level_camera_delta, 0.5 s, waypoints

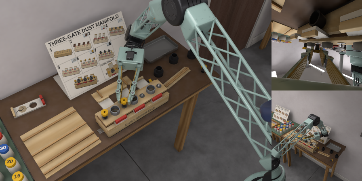R -36 991 785, -13 27 -95, 99 0 -14, 30. Camera 1117, 1 77 64, 100 -1 0

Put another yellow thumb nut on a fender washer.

R500501500500500501510
